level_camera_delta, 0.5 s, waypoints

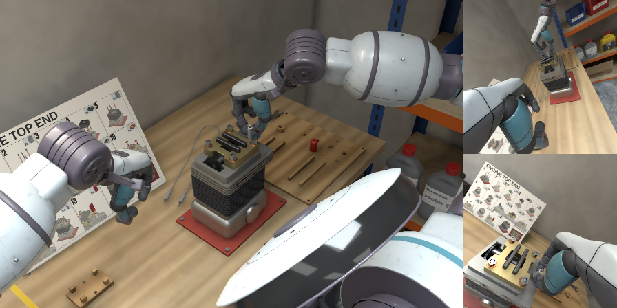R 35 744 969, 0 100 0, -76 0 65, 1, tips 22 43 152, 24 72 155, 9 56 87. L -194 739 718, -1 100 0, -27 0 -96, 12, tips 24 -35 134, 26 -81 136, 9 -54 93. Base. Camera 1786, -1 65 76, 100 1 0

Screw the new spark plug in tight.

R499499499500500500499t486504500i514496500m500500499 L500500500t500501500i500500500m500500500 B500500500
